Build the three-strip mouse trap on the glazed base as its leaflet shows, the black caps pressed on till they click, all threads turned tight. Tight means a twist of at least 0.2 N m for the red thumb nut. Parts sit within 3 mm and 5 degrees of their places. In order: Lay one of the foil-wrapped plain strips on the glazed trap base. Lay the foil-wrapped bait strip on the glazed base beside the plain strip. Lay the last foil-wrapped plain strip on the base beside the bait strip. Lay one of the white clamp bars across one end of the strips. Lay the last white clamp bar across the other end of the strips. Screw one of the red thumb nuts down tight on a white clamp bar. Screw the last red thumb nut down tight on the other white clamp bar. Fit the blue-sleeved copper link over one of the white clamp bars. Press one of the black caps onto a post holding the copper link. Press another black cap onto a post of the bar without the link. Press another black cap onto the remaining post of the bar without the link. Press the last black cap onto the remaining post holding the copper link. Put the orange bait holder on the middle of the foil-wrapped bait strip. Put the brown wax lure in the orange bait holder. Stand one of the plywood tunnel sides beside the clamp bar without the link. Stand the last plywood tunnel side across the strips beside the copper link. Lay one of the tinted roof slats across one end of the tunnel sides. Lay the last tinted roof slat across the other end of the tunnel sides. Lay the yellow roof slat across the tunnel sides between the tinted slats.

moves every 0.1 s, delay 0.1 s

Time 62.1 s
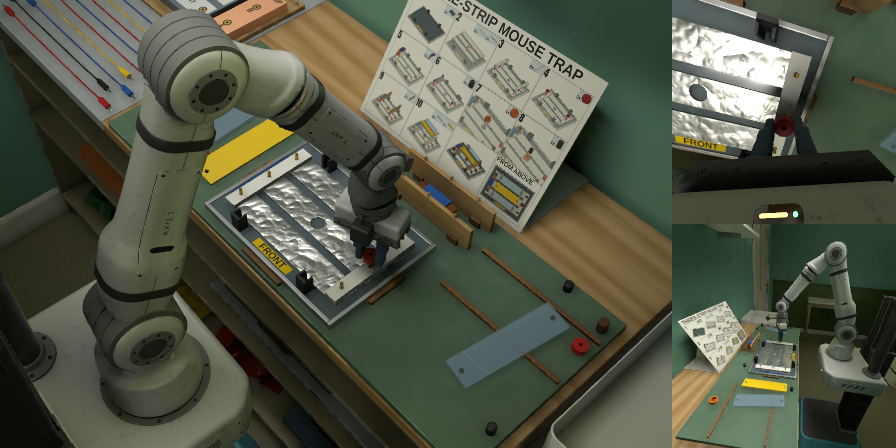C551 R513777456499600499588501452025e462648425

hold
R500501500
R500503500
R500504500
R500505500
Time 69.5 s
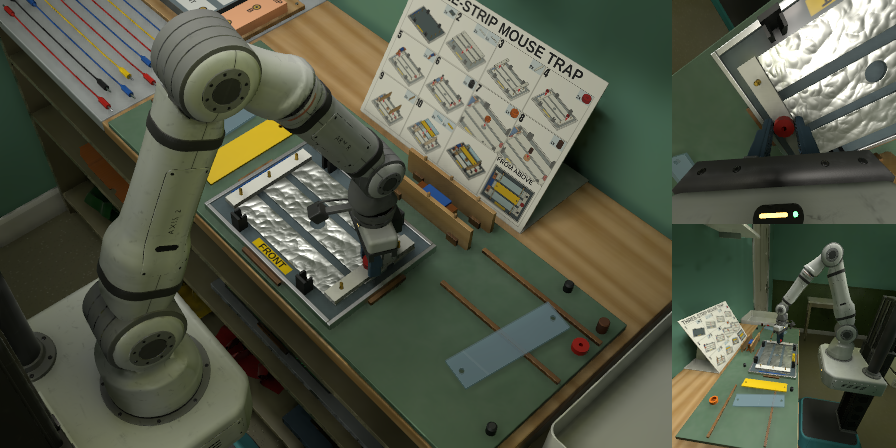C551 R513782456499600499472501596026e465650427

hold
R500500500500504500500
R500500500500523500500
R500500500500544500500
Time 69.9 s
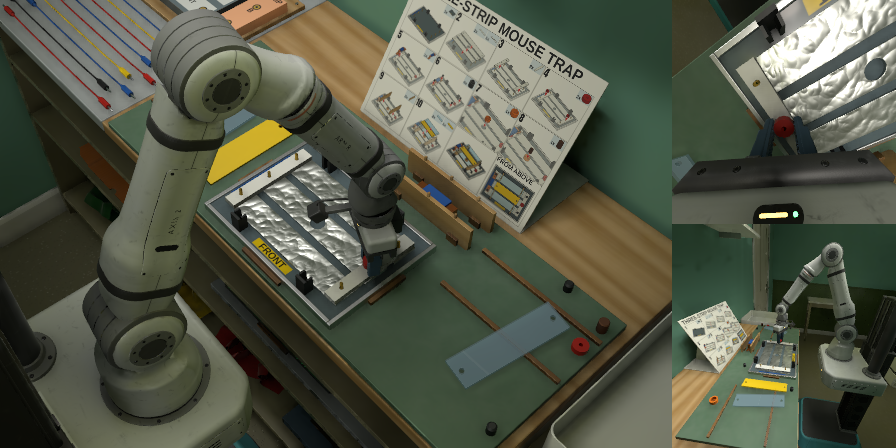C551 R513782456499600499477501597025e465650427

R500500500500555500500
R500500500500556500500
R500500500500557500500
R500500500500557499500
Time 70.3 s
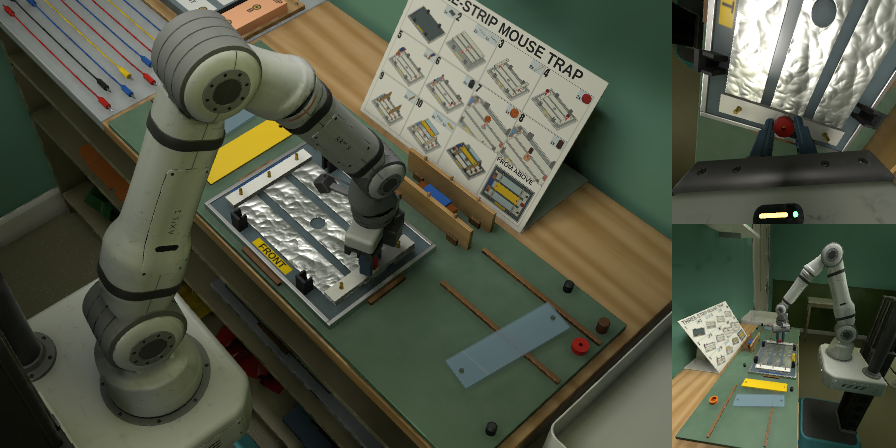C551 R513782456499600500551501586025e466650427

R500500500500557499500
R500500500500557500500
R500500500500557500500
R500500500500557500500
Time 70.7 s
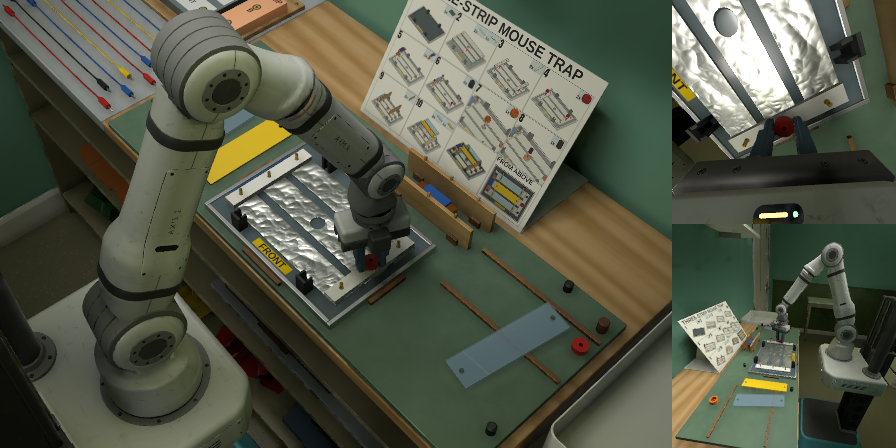C551 R513782456499600500598501520025e465650427

R500500500500557500500
R500500500500557500500
R500500500500557500500
R500500500500557500500
